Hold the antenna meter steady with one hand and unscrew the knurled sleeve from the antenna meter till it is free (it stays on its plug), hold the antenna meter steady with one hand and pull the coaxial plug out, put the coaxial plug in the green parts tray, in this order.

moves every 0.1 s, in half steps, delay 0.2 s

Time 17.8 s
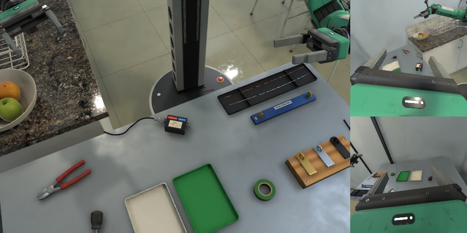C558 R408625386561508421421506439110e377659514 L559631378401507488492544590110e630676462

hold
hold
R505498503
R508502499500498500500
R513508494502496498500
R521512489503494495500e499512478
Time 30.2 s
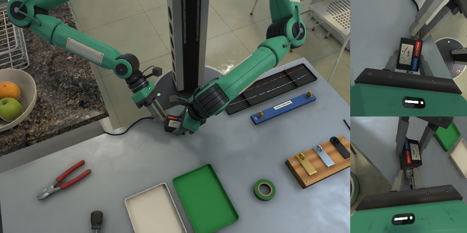C558 R479711378551567445481447417024e371648447 L490713373451586512524500597050e584667433

R502498498555502488500
R500498500557500488500
R500496502557498488500
R501496504559500488500e520524481
R503498504574500484500e534556483
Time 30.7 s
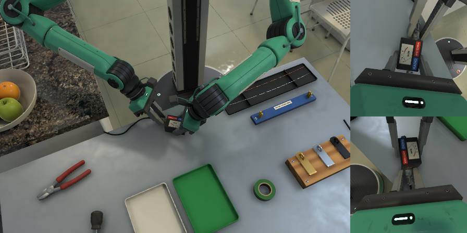C558 R479711378557578473477483404024e372641439 L490713373451586512524500597050e584667433

R503498506590500479500
R505492503578498479500
R505494503555498486476
R503496504527500494500
hold
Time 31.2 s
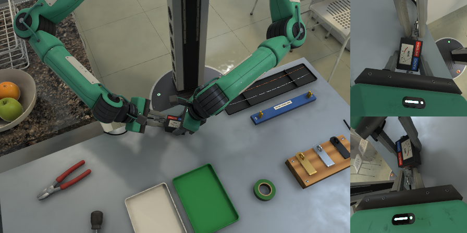C558 R479711378569568525481551416024e381651432 L490713373451586512524500597050e584667433

hold
R501498504498500500500
R501498504482500504500
R501500504461500509500
R501500504439500514500
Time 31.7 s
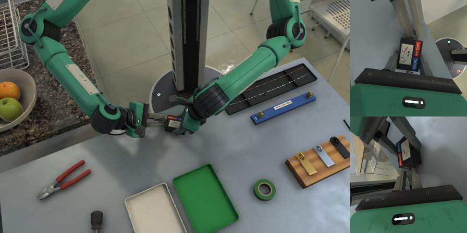C558 R479711378571562533482561423017e383654430 L490713373451586512524500597050e584667433

R500500502426500518500
R500500502424500517500
R500500502431500516500
R500500502437500515500
R502500502439498512500e491524540
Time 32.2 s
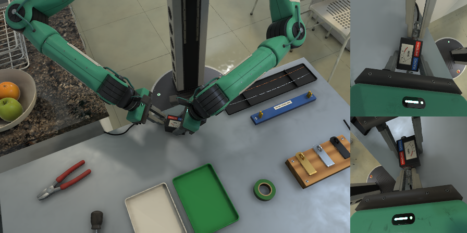C558 R479711378561579492477508403017e374644437 L490713373451586512525500597050e584667433

R503500504441498512500
R503500504447500511500 L501498504
R505500503459500510510e507554548
R502498502475500508507e509546539
hold
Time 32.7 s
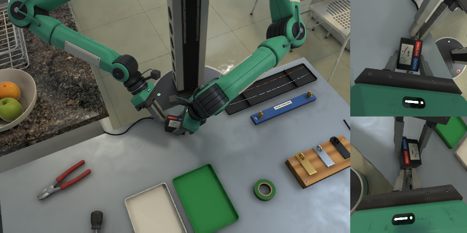C558 R479711378551569449479452415017e372650448 L490713373452587512525500597050e584667432

R500500502514498496500
R500502502541498490500
R500498500557500488500
R500498502563500487500
R498496502563500487500
